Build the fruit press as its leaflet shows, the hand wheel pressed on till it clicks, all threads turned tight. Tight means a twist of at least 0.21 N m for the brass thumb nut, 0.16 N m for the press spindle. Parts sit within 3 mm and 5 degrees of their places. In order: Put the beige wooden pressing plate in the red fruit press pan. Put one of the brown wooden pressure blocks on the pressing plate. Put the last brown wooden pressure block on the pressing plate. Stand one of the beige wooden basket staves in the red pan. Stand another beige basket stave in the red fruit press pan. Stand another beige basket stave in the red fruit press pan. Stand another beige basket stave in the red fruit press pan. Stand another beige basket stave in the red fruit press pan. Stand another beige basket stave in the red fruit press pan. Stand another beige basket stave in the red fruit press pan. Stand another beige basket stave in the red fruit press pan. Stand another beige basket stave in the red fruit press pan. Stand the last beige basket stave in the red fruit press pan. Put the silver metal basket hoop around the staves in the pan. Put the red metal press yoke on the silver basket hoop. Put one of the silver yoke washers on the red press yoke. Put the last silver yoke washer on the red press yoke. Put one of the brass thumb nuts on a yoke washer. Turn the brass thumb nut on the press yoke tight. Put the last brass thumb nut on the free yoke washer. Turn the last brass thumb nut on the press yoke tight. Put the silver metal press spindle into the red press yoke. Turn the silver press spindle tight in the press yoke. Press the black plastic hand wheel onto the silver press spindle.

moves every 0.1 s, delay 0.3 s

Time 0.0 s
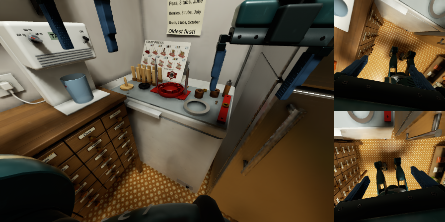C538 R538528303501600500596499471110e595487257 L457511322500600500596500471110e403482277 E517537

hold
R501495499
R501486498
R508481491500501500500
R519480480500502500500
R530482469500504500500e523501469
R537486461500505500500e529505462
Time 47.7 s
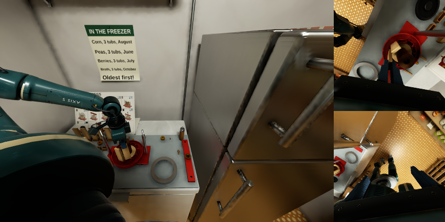C534 R571522259500600500578500437110e608494200 L448608341500600500464500593008e393515306 E534534

L500502501
L500504501
L500506500
L500509500501501501500
L500511500
L500513500500500500500
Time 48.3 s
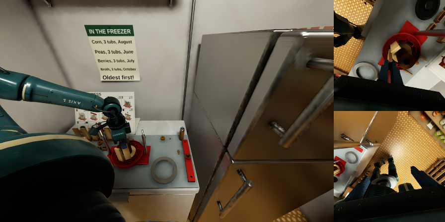C534 R571522259500600500578500437110e608494200 L448610341500600500464500593008e393517307 E534534

L499516501
hold
hold
hold
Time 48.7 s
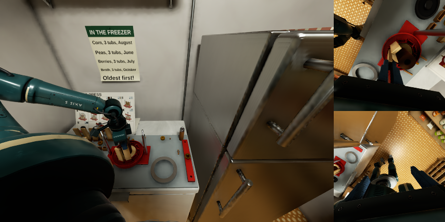C534 R571522259500600500578500437110e608494201 L448611342499600502465498594008e393517309 E534534

L499507500
L499501501
L500497501
L500494500
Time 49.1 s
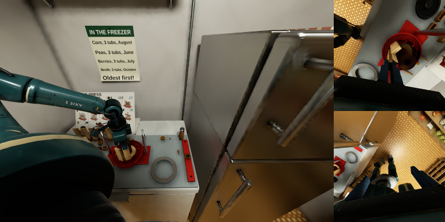C534 R571522259500600500578500437110e608494201 L448611342500600501465499594008e393517308 E534534

L500492499
L500492500
Le502494499
hold
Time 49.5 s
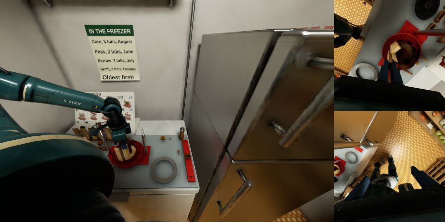C534 R571522259500600500578500437110e608494200 L448609341500600501464499593008e393516307 E534534

hold
L499503498500501501500
L498506497499503502500
L499504497
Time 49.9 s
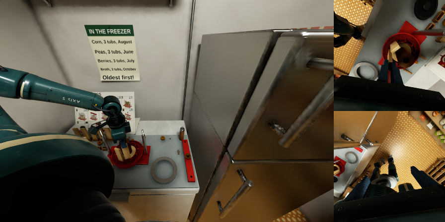C534 R571522259500600500578500437110e608494200 L448608341500600501465499594008e394514307 E534534

L500502499
L500503500
L500506500
L500509500
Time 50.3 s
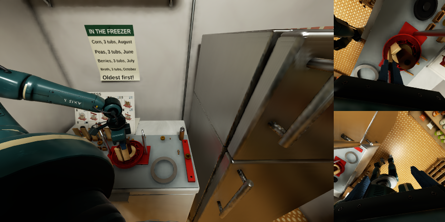C534 R571522259500600500578500437110e608494200 L448609340498600500467500594008e394515307 E534534

L500511500
L499510499
L499507500
hold
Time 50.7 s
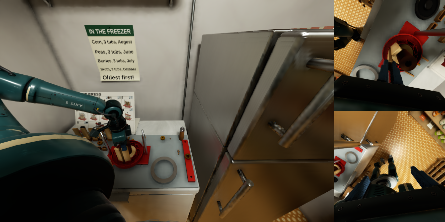C534 R571522259500600500578500437110e608494200 L448613340498600500467499594008e394518309 E534534

hold
hold
L500500500500500501510
L499500499500500501506
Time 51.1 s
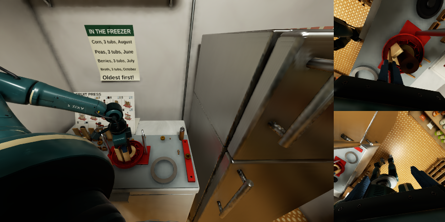C534 R571522259500600500578500437110e608494200 L448615340499600500467500594008e394519310 E534534

hold
L500500500
L501494500
L500484500
L493477498500501500511
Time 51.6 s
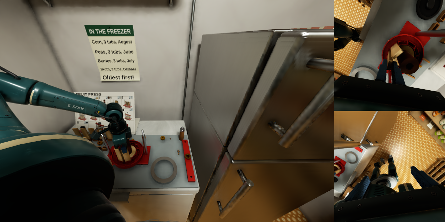C534 R571522259500600500578500437110e608494200 L447615340498600500467499594014e394519310 E534534

L481477494500502499500
L465483493500504499500
L449493492500506500500
L438499498500507500500
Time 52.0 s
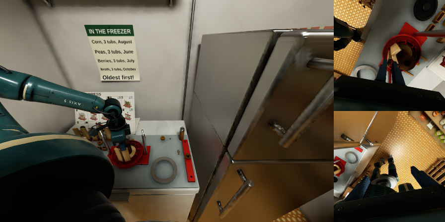C534 R571522259500600500578500437110e608494200 L446609340498600500468499595017e394513306 E534534

L436501509500508500500
L438502522500509500500
L442502531500509500500
L445502537500509500500
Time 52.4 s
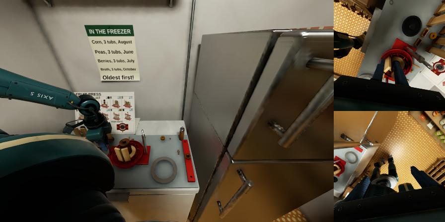C534 R571522259500600500578500437110e608494200 L422604338499600500476499597025e392502288 E534534

L446502539500508500500
L451506536500508500500
L461512529500507501500
L475518519500504501500
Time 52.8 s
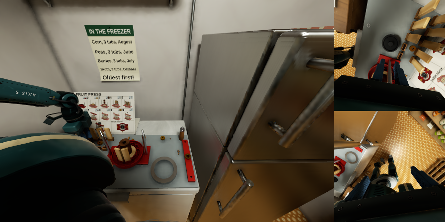C534 R571522259500600500578500437110e608494200 L396605351500600501489499599025e388510290 E534534

L489522509
L498519503
hold
L501502500
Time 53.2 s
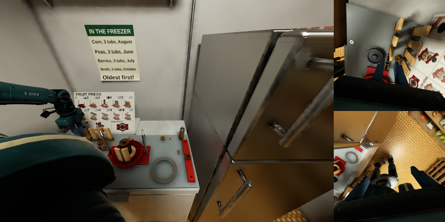C534 R571522259500600500578500437110e608494200 L381610362500600500497500600025e386520297 E534534

hold
hold
hold
L500505501500501500500
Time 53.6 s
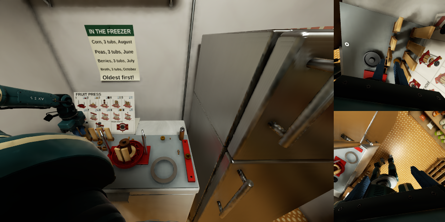C534 R571522259500600500578500437110e608494200 L381614362500600500497500600025e386521298 E534534

L500511501
L500513500
L500512500
L500507500
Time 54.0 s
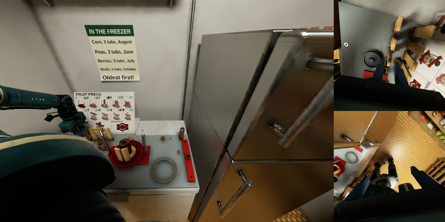C534 R571522259500600500578500437110e608494200 L381617362500600500498500600025e386522299 E534534

L500502500500500500475
hold
hold
hold
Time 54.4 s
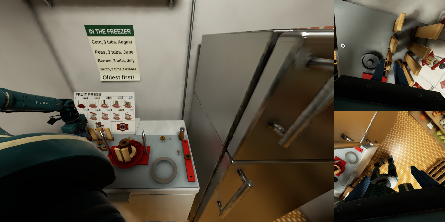C534 R571522259500600500578500437110e608494200 L381620362499600500498500600021e386524300 E534534

hold
hold
L500498501
L500490501
L500480500
